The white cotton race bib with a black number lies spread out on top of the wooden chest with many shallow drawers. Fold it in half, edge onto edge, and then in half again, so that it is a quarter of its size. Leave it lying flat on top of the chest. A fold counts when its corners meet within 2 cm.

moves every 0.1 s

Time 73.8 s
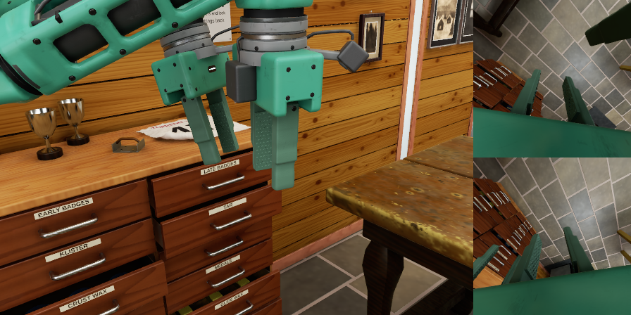C519 R513542352498600507536507407041e424507340 L499544374524596489458500409041e394491411

hold
hold
hold
B501500502
B503502509
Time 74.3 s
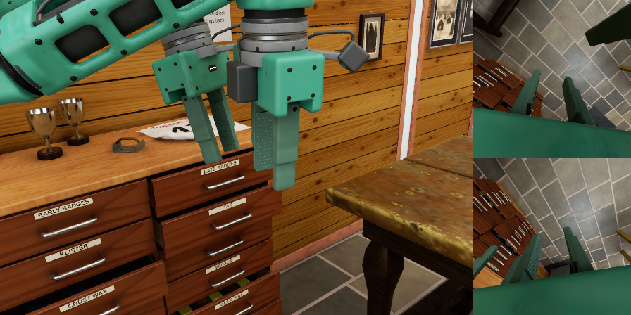C519 R513542352498600506536507407041e424507340 L499543375524596489458500409041e394491411

B505503519
B508505529
B511507538
B513509546
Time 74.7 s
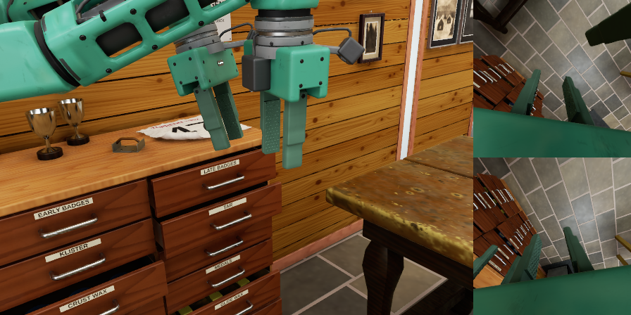C519 R517542366497600506543507410041e429507348 L501543388525596490465500406041e393491417

B515510554
B518512562
B520513569
B521514574
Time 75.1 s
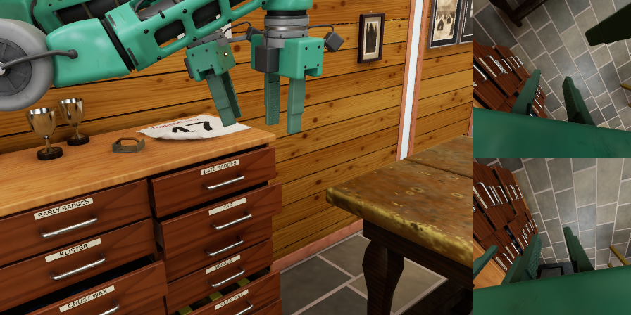C519 R520542407496600506560507420041e437506368 L501543425526596496484500401041e390491430

B521515578
B522516581
B524516585
B524516586
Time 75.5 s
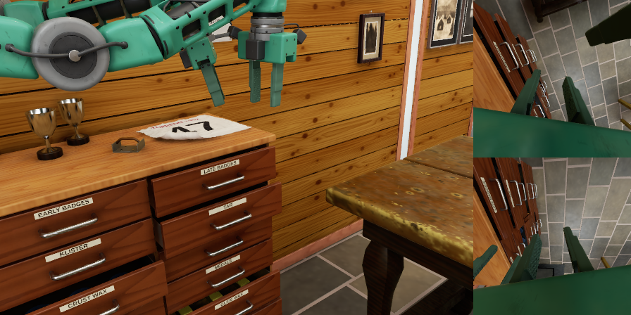C519 R514542454495600504577507436041e442506397 L491543467527596502507500400041e383491446

B524517587
R499500500 B524517586
B523517583
B522516580
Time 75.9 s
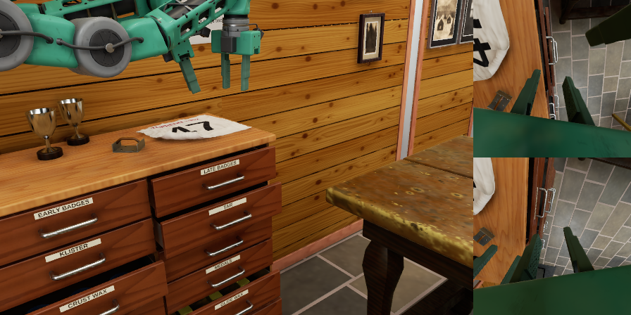C519 R499542495494600503588507454041e441506427 L474543502526596507528500404041e371491460

B522515578
B520513572
B518512565
B516511558
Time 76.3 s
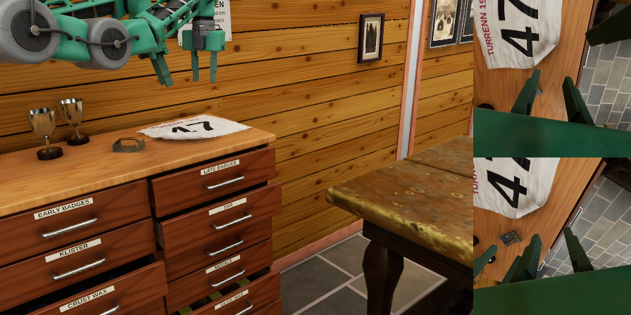C519 R476542531494600502596507474041e433506453 L450543533524596513548500412041e358491470

B515510551
B512508543
B510506534
B507504525
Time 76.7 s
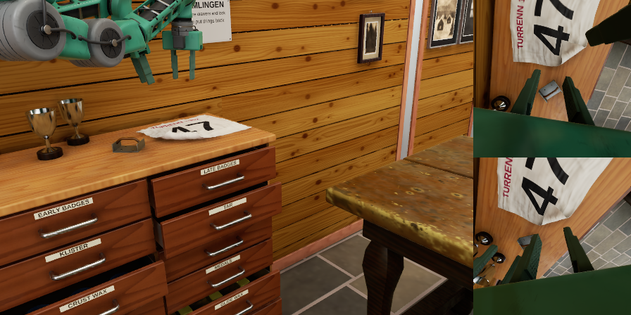C519 R457542552493600501599507487041e426506467 L431543550522596516559500420041e349491475

B504502516
B502501506
hold
hold
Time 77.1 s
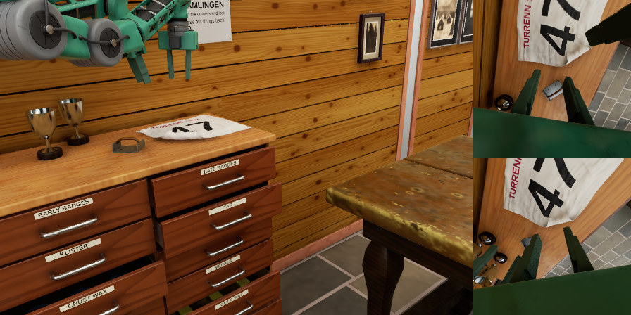C519 R455542554493600501599507489041e424507470 L428543552521596516561500421041e347491476

hold
hold
R500502500 L500502500
R500507500e500507500 L500507500e500507500
R500515500e500515500 L500515500e500515500
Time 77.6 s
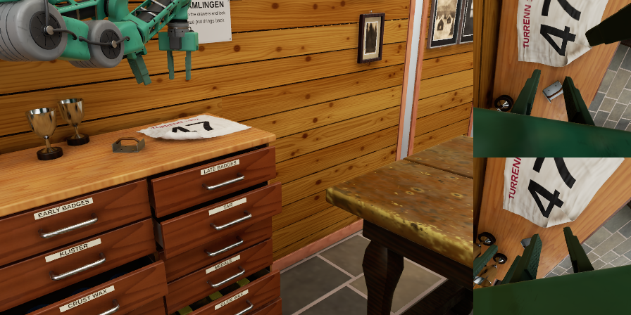C519 R455544554493600501599507489041e424507470 L429545552521596516561500421041e347491476

R500523500e500522500 L500523500e500522500
R500529500e499527500 L500528500e500526500
R500530500e499528500 L500530500e500527500
R499527500e500527500 L500527500e500526500
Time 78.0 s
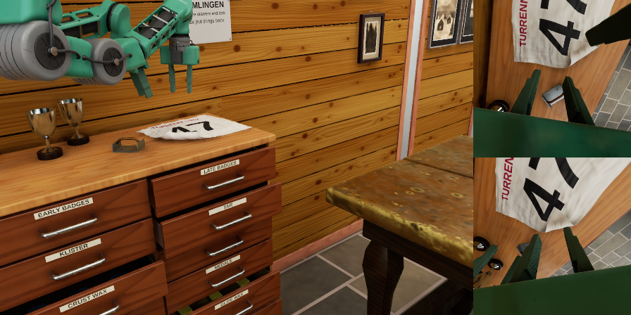C519 R455554554493600501599507489041e424516470 L428555552521596516561500421041e347500476

R500526500e500526500 L500526500e500526500
R500524500e500525500 L500524500e500525500
R500525500e500525500 L500525500e500525500
R500523500e500524500 L500524500e500524500
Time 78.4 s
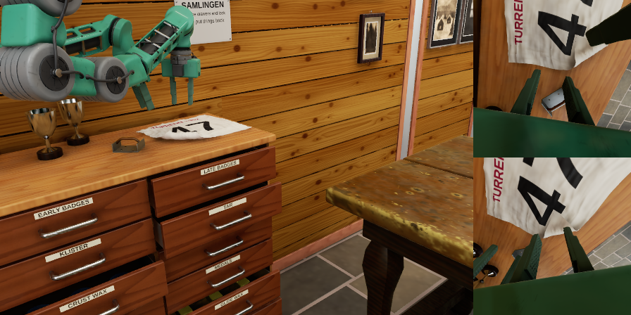C519 R455564554493600501599507489041e424526470 L428565552521596516561500421041e347510476

R500523500e500524500 L500523500e500524500
R500524500e500524500 L500523500e500524500
R500524500e500524500 L500524500e500525500
R500521500e501522500 L500522500e500524500
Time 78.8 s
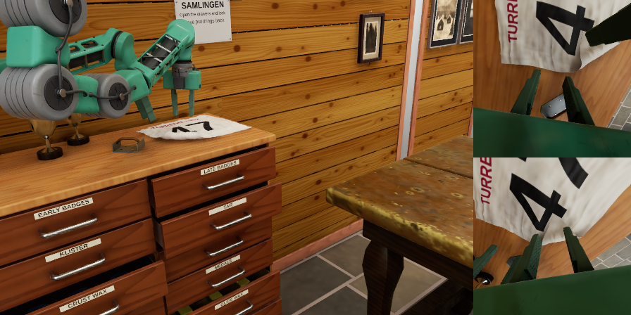C519 R455572554493600501599507489041e424535470 L428573552521596516561500421041e347519476

R500513500e501517500 L500514500e500518500
R501506500
hold
hold
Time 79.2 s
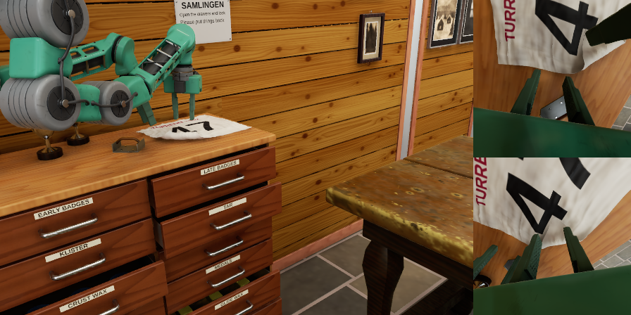C519 R455575554493600501599507489041e424539470 L429576552521596516561500421041e347523476

hold
hold
R504506500500501500473
R508512500
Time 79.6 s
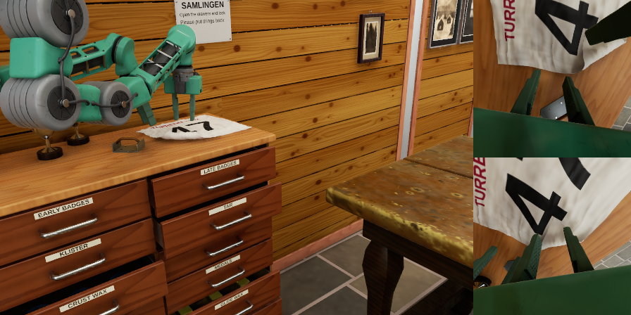C519 R455575554493600501599507489041e424540470 L428576552521596516561500421041e347523476

R512520500500502500500
R512524499
R508526498500502500500
R502525496
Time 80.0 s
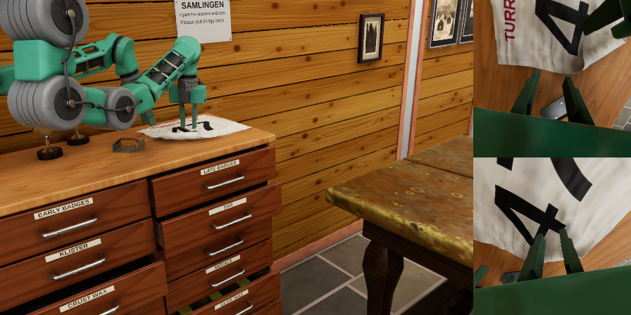C519 R458585558493600501599507486023e426543473 L428576552521596516561500421041e347523476

R494518494
R487511493
R481504491
R478502490
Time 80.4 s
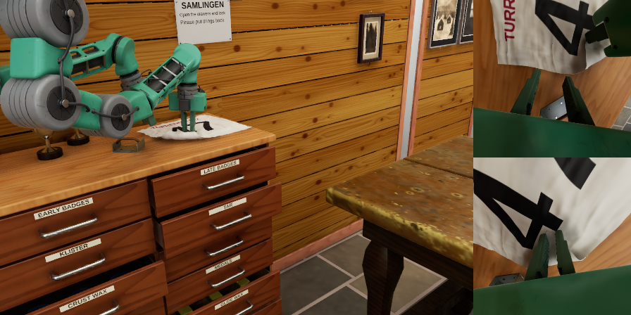C519 R457589552493600501599507486014e424547468 L428576552521596516561500421041e347523476

R477499488
R476498488
R476497488
R476498489
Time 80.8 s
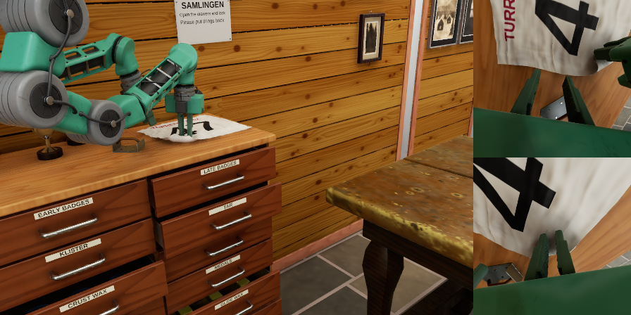C519 R457588542493600501599507486014e421548460 L428576552521596516561500421041e347523476

R476499489
R476499489
R476500488
R476500489
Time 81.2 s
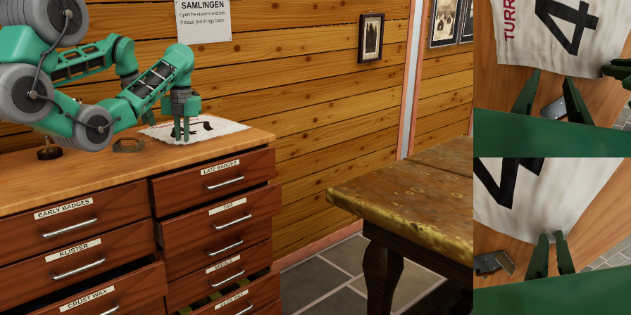C519 R456588532493600501599507486014e417548452 L428576552521596516561500421041e347523476

R476498489
R477494489
R482484491
R490475495500500500526
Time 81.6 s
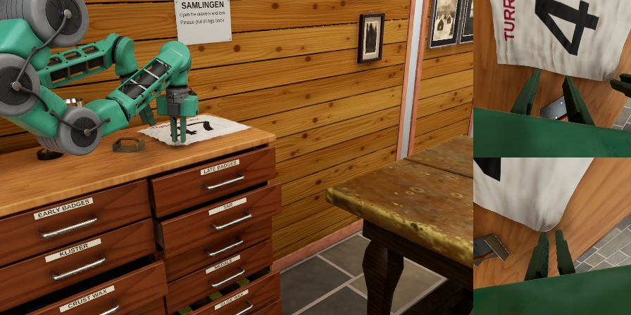C519 R455585524493600501599507486014e414548444 L428576552521596516561500421041e347523476

R498472499
R501478501e507493500
R502488501e507498500
hold
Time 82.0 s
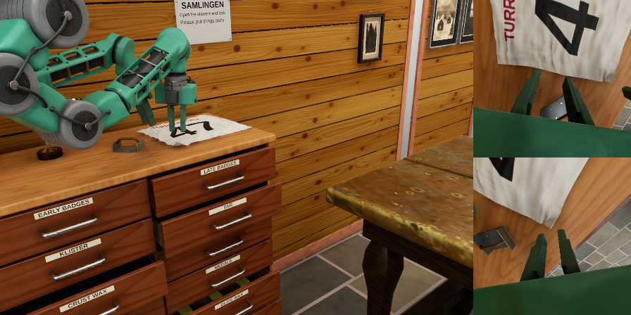C519 R455577524493600501599507486026e414545445 L428576552521596516561500421041e347524476

hold
hold
hold
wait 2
R504502503499500500460
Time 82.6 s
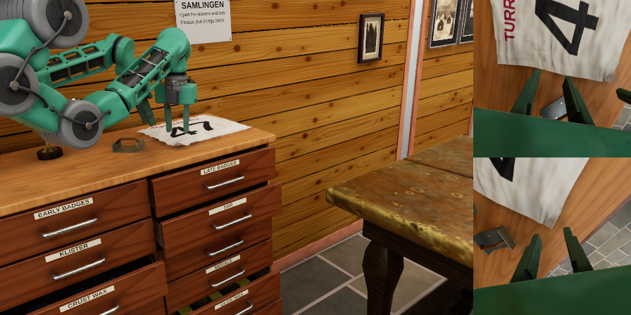C519 R455577524493600501599507486040e414545446 L428576552521596516561500421041e347524476

R509505506498500499500
R516510510497500499500
R519515512497501499500
R518521511497501499500e513508502
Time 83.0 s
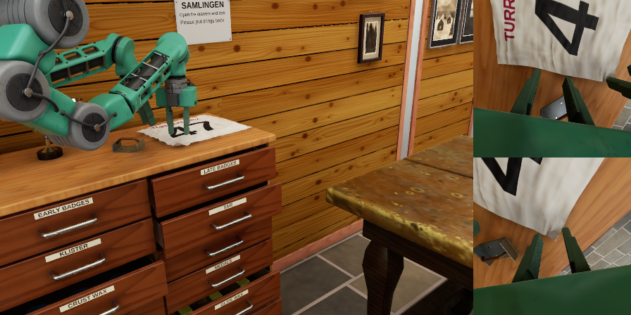C519 R454580530496600500599504486036e416547450 L428576552521596516561500421041e347524476

R513524509497501498500e505507502
R505523504e498508500 Le500500500
R497520499499500499500
R491512494
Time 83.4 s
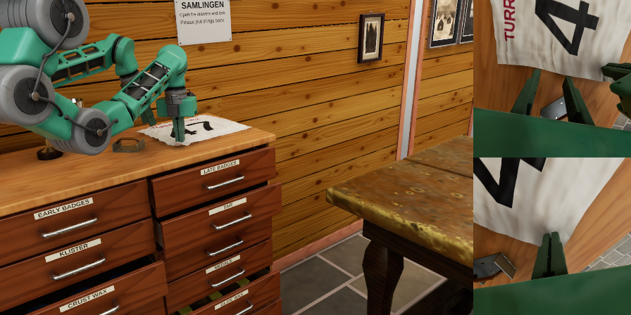C519 R454589533500600500599500485000e416550450 L428576552521596516561500421041e347524476

R487507492
R486502491
R486501491
R487500492
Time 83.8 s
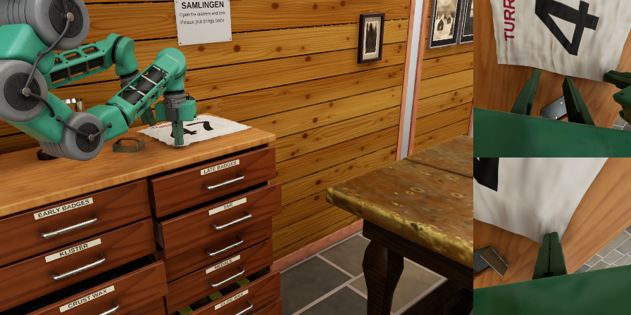C519 R454590527500600500599500485000e414551445 L428576552521596516561500421041e347524476

R488500493
R492503495
R497505498
hold
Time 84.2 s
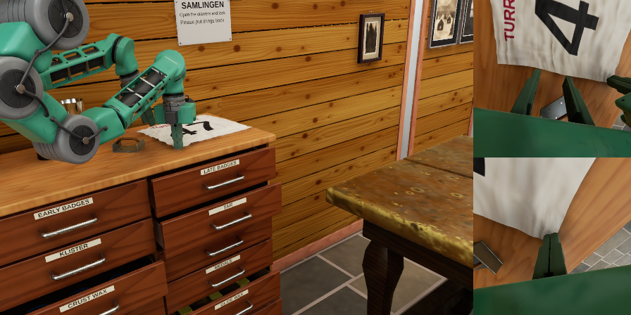C519 R454591524500600500599500485000e413551442 L428576552521596516561500421041e347524476

R501500500
R502495500
R506489501500502500540
R519480503500505500500
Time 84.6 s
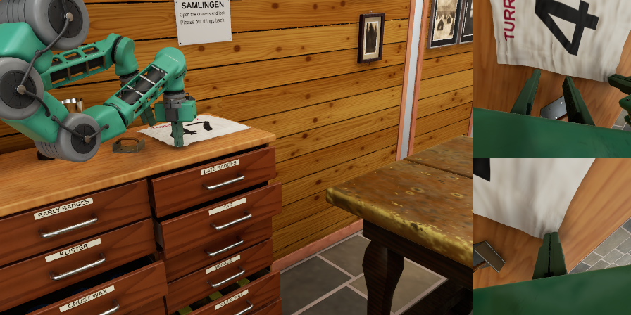C519 R455589525500600500599500484000e413551443 L428576552521596516561500421041e347524476

R533475505500509500500
R547475507500513500500
R554479508500515500500
R557485508500516500500
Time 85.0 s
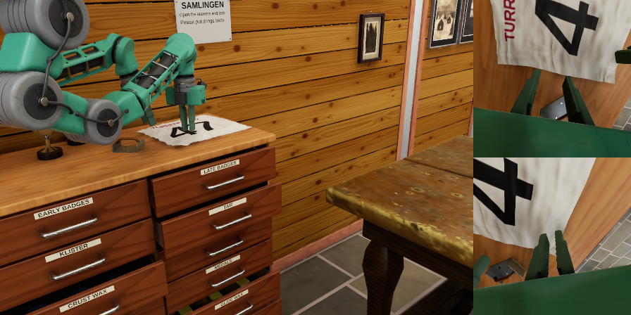C519 R461581538499600500595500470013e421547458 L428576552521596516561500421041e347524476

R558489508500517499500
R560492508499517499500e556486506 L500501499
R561495509499517499500 L501501498
R561497509500517499500 L502503495500501499500
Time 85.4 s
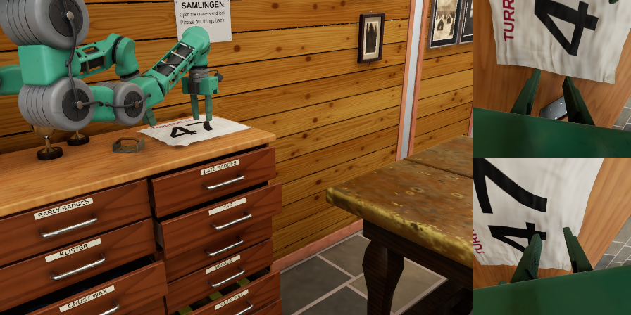C519 R471577561500600499585499448040e430542478 L429576552521596517561500421041e348524476

R561500509500518499500 L503504494499501499500
R560502509500518499500 L503505492499502499500
R560504509500517499500 L503504492499502499500
R557505509500516498500 L504503492499502498500
